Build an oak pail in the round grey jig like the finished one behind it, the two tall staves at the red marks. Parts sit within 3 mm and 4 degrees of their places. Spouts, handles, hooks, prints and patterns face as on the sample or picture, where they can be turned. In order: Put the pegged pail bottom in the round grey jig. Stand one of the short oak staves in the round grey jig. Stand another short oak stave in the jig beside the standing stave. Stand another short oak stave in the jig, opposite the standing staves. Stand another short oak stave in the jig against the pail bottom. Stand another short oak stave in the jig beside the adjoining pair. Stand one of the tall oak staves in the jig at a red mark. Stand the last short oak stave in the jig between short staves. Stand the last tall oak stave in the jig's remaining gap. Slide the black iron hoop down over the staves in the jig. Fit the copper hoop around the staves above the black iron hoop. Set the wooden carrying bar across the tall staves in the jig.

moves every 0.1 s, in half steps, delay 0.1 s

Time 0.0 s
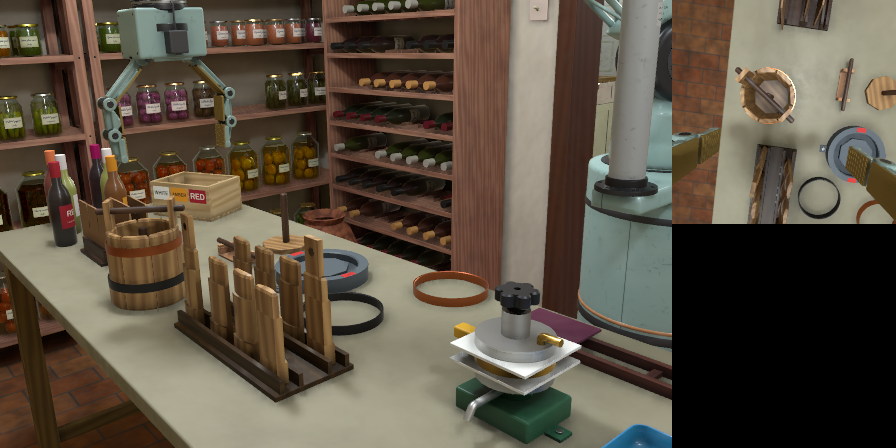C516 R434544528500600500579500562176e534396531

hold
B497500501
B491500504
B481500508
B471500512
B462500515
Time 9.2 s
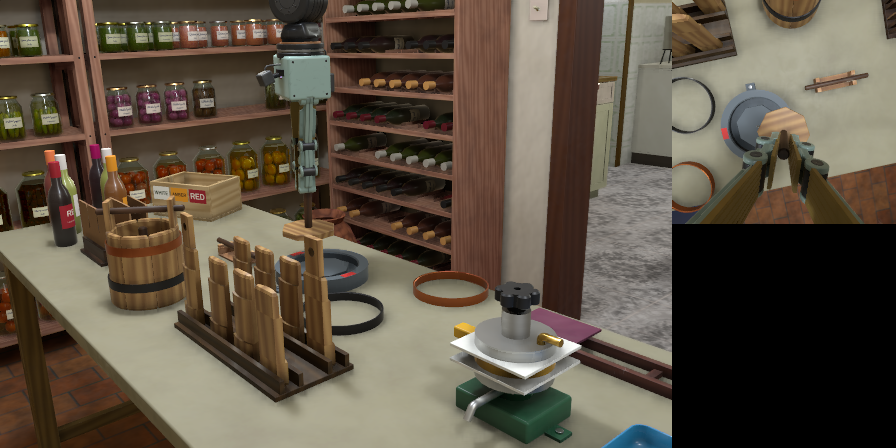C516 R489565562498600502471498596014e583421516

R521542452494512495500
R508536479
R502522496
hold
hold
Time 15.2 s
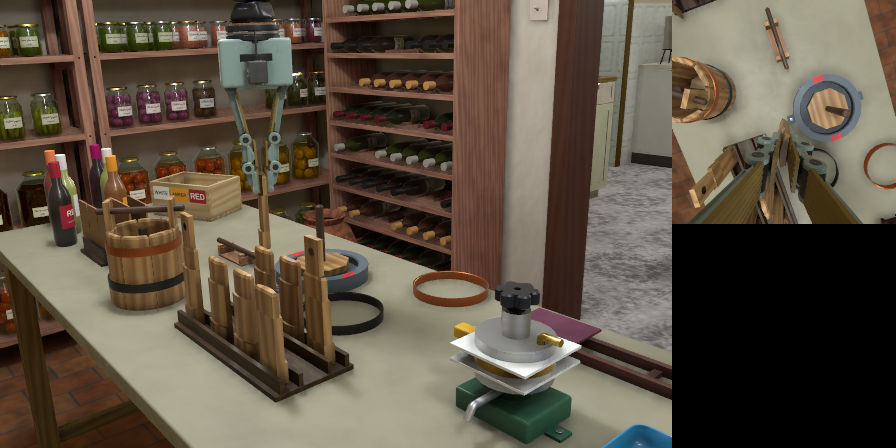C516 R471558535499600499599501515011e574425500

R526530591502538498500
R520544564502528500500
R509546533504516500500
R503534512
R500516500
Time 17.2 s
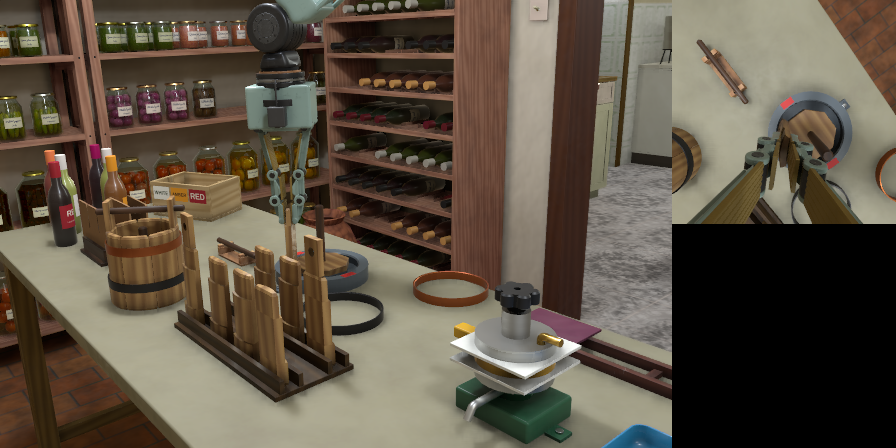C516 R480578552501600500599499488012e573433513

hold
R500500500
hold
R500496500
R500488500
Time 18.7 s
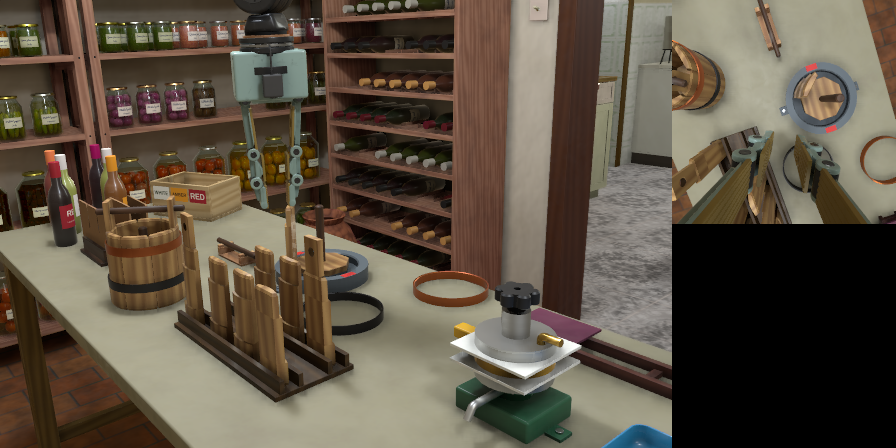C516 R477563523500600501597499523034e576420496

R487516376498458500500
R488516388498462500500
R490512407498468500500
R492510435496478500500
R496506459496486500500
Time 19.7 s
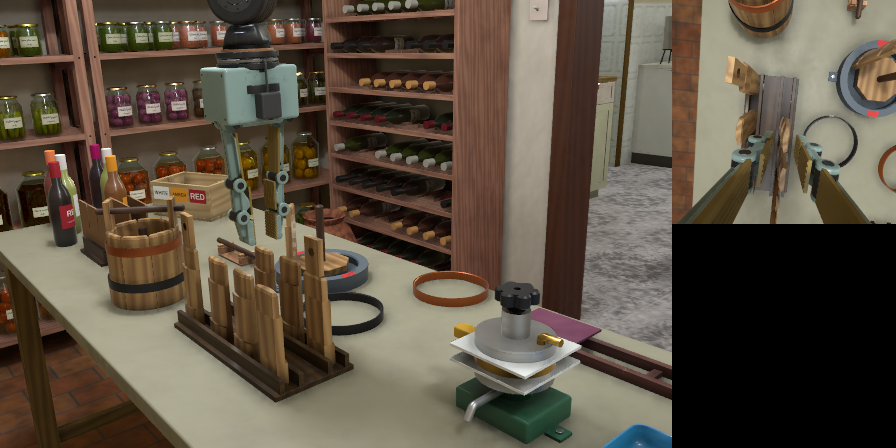C516 R474567490500600500581500559034e572419476

R502528504
R502546502
R500554500
R500542500
R500526500500500502466
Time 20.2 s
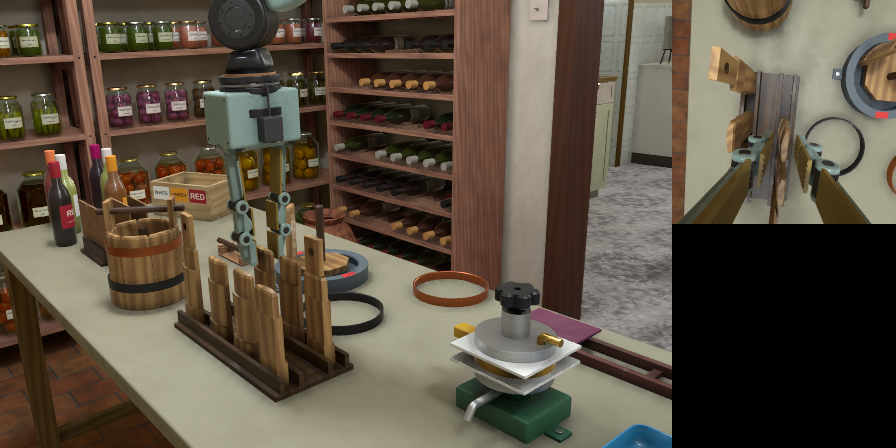C516 R474577491500600500581500559034e570423477

R500510500
hold
hold
hold
hold
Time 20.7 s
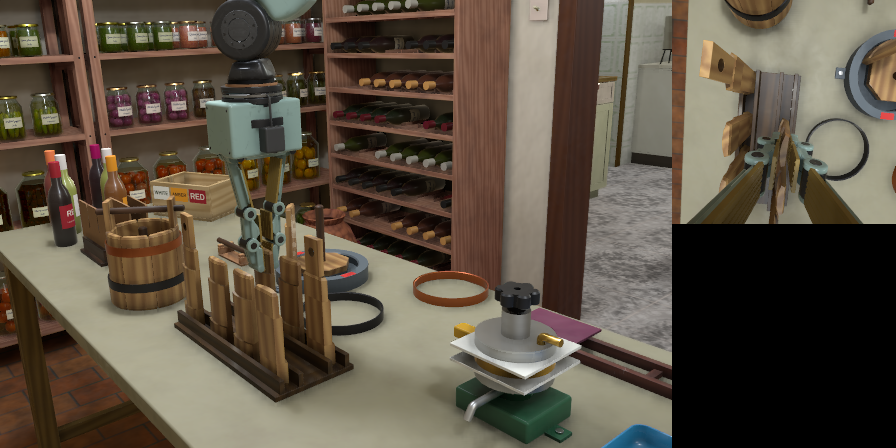C516 R474579491500600500581501559011e569425477

R500498500
R500488500
R500474500
R500450500
R502430504
R504420520500500498500
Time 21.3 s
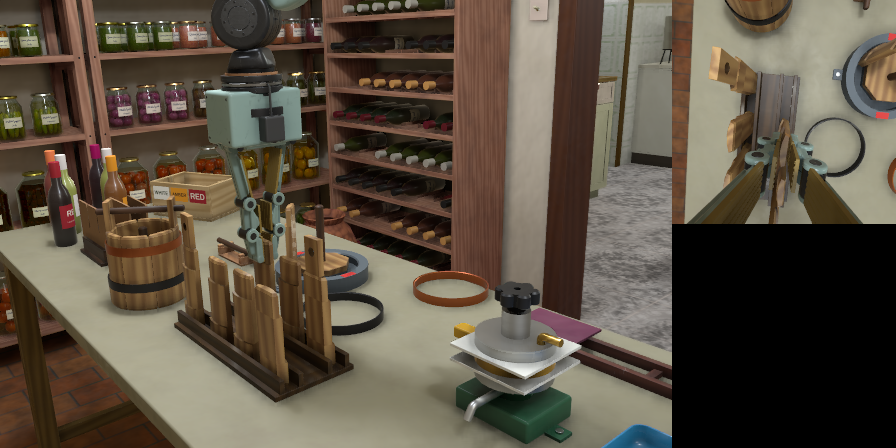C516 R474574491499600500581501559011e571422477

R506426545
R509452577
R512474606500498498500
R515494618500496500500
R515500618500496500500
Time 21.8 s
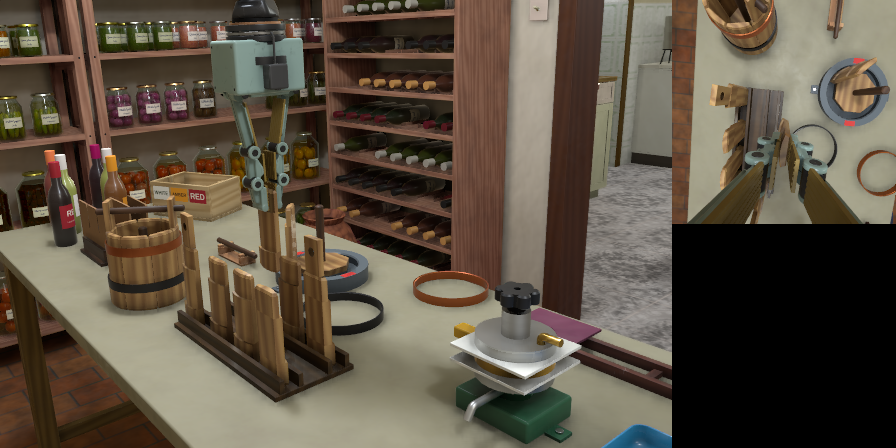C516 R476558506500600500581500559011e577415485

R515504618
R514512612502498500500
R512532589
R508546563504498500500
R503546532
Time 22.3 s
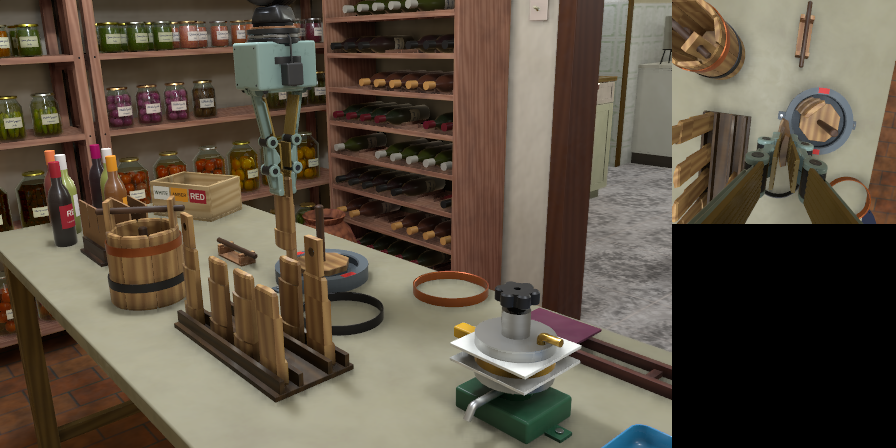C516 R480560535500600498579501561011e578420502

R501530510
R500514500
R500506498
hold
hold
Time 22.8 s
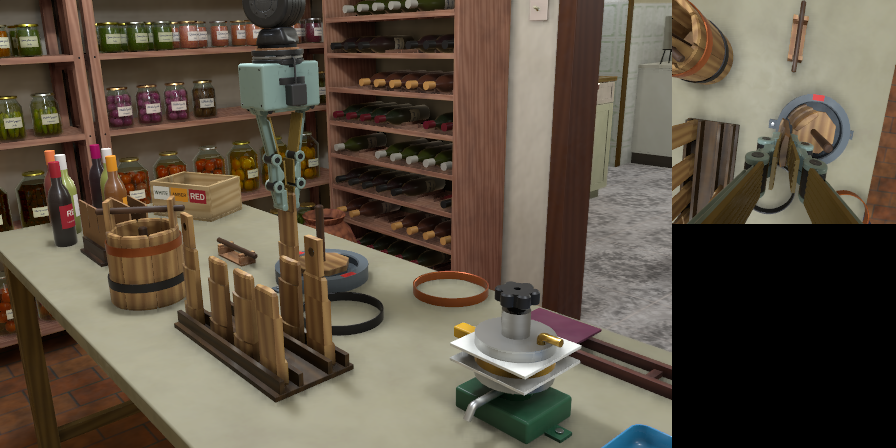C516 R480568540500600500578500562011e576424505

R504508502
R509518507
R513526509
R513528509
R507528507500500502500
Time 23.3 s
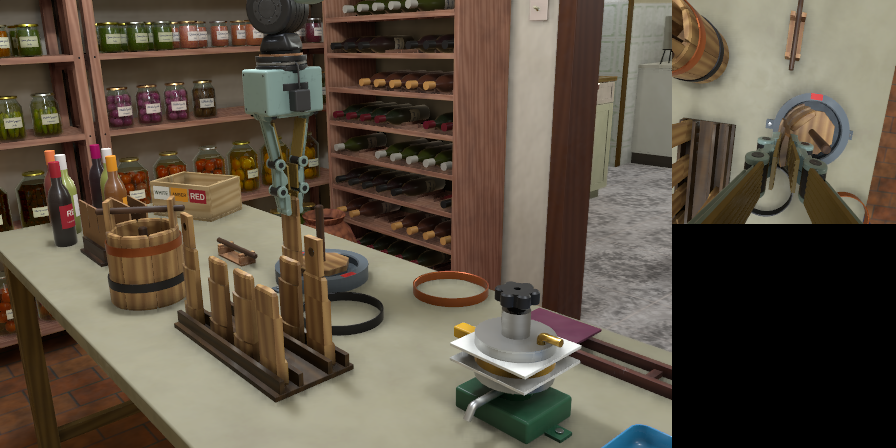C516 R482571541500600500579500562011e576425506

R504524502
R502518500500500500500
R500514500502500498500
R500510500
R500506500500500498523
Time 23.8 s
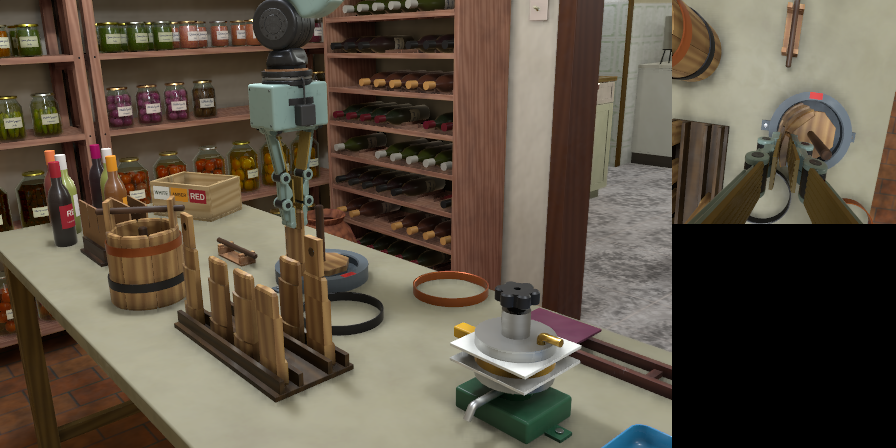C516 R483577542500600500579500562011e575427507

hold
R500502500500500500500
hold
R500498500
R500490500
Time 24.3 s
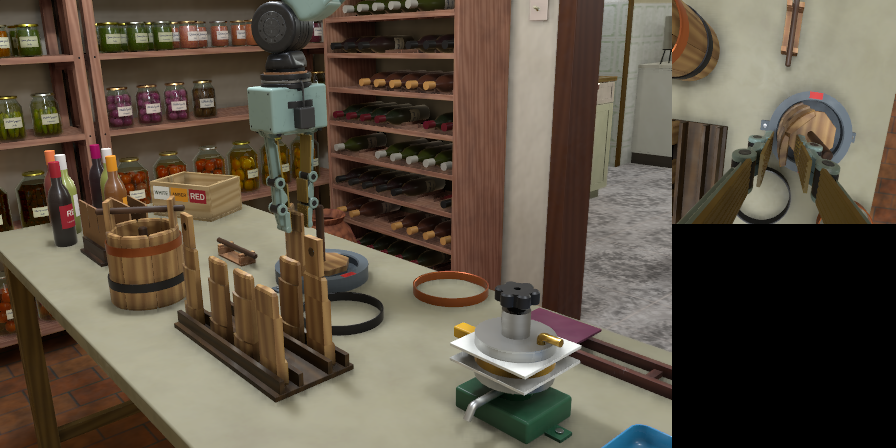C516 R483578542500600500579500562034e575427507

R500472500
R500444500
R498424496
R490418475
R479430448
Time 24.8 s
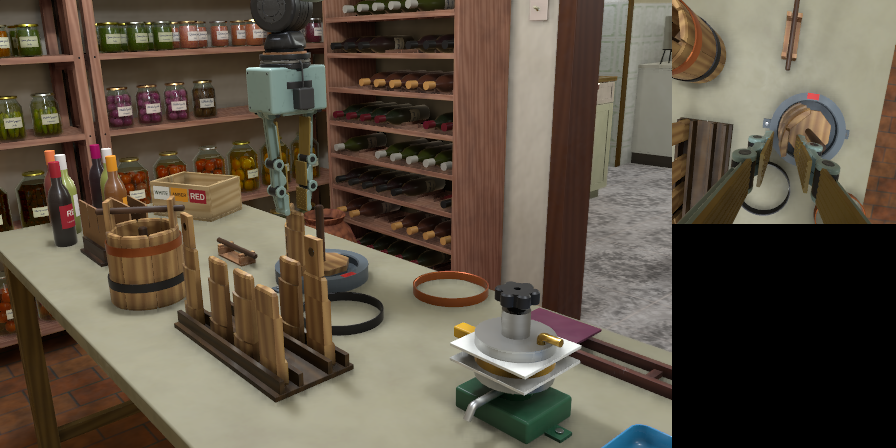C516 R483567542500600500579500562034e578422506

R466456415500502498500
R457480396
R450498385500502500500
R452500385
R452498385498502500500
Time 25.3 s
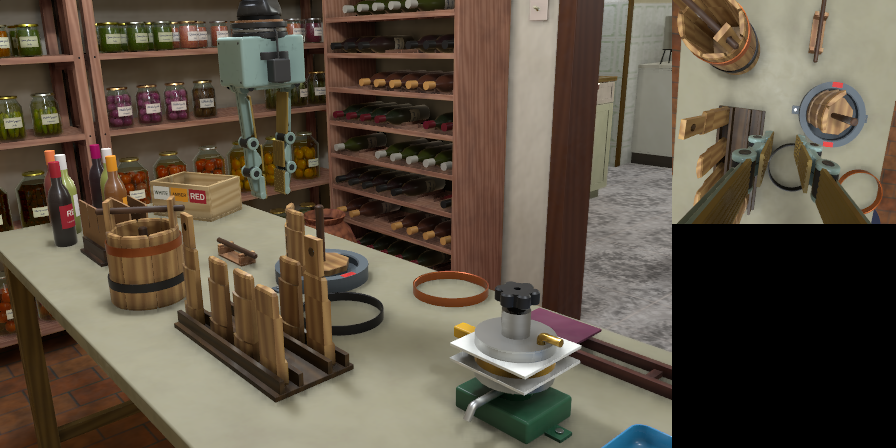C516 R474557519500600501579499561034e576419492

R450500385498502500500
R450504385498502502500
R454510389
R464530410498502502500
R474548435
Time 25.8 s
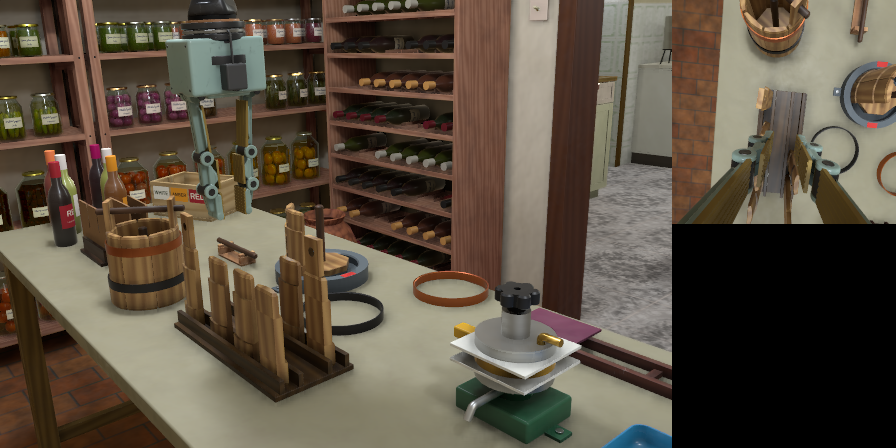C516 R461557489500600501580499559034e568425475

R485548466
R493534487
R500516500
hold
R500500500
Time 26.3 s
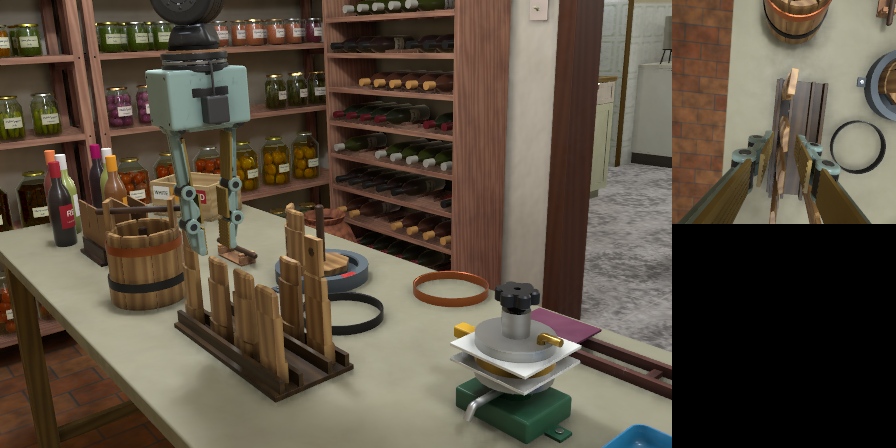C516 R457567479500600501581499559034e564432470

R500500500
R500504500
R502514502
R502528502500498500500
R500544502
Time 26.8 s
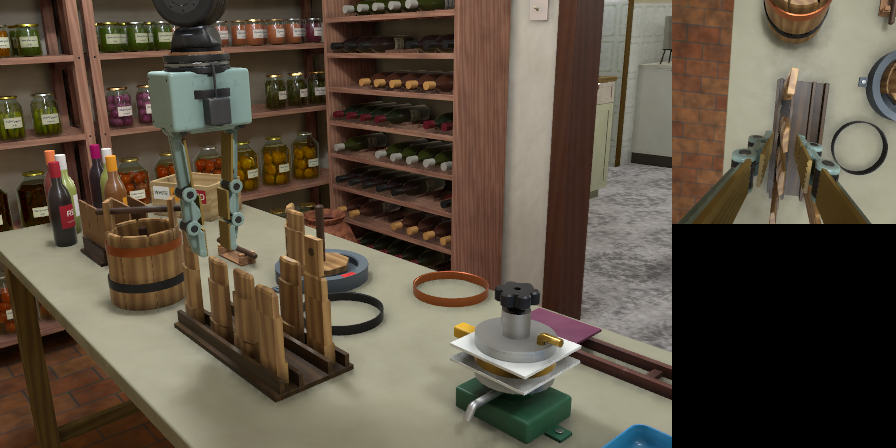C516 R457568480500600500581500559034e564432470

R500554502
R500546502
R500526500500500500466
R500508500
hold
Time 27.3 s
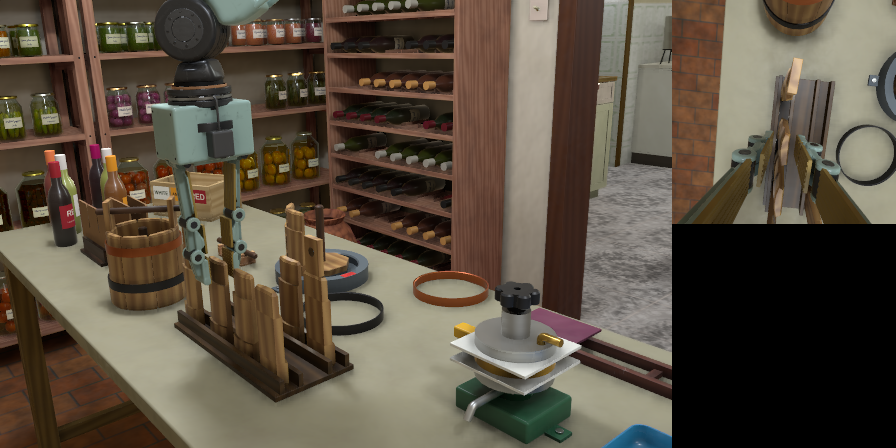C516 R458578480500600500580500559034e561438471

hold
R500500500
hold
R500498500
R500488500
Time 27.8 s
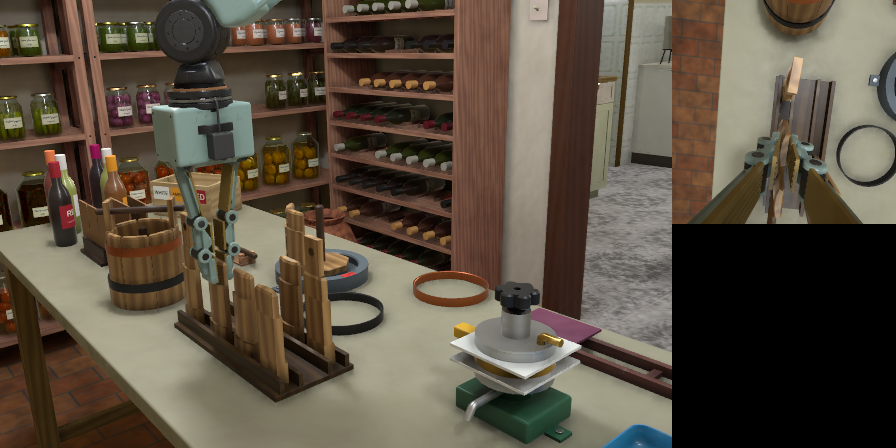C516 R458579480500600500580500559011e561438471

R500470500
R502442500
R506420505500494500500
R522420526500474500500
R538438550500452500500
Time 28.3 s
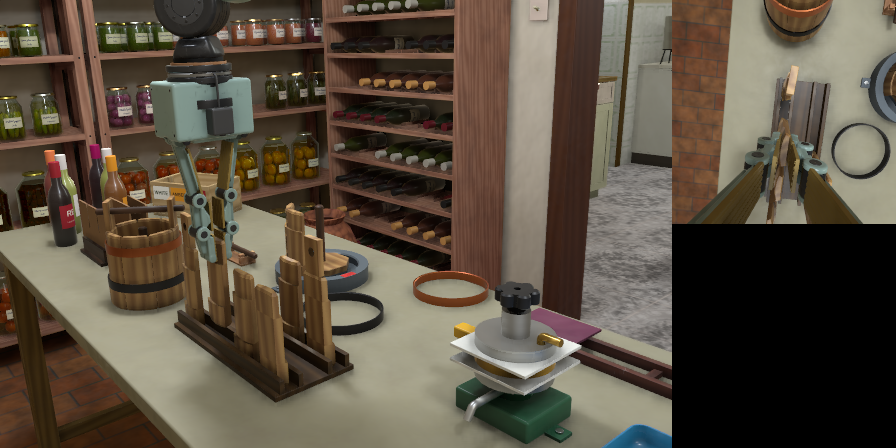C516 R458568480500600500579500561011e564431471

R550466567498438498500
R556484571498430498500
R558498574500428498500
R560496574502428498500
R558496574502428498500
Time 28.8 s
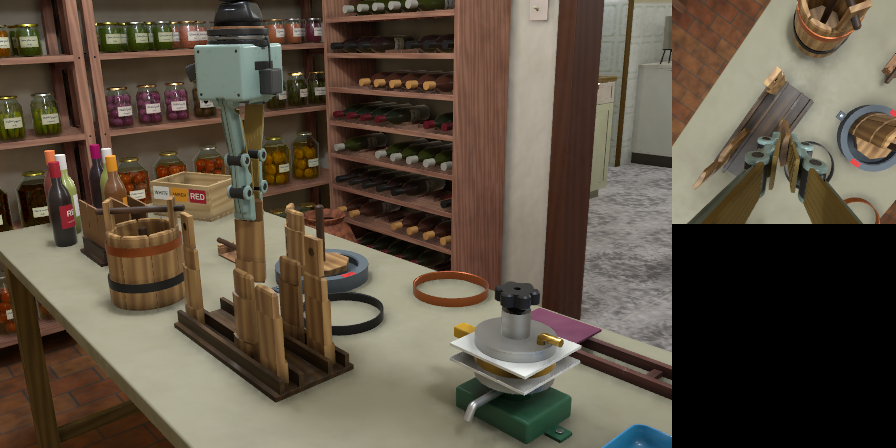C516 R471559497499600499534501594011e574418480

R558496572502428496500
R558498572502428496500
R558498574502428498500
R558496574502428498500
R558496572502428498500
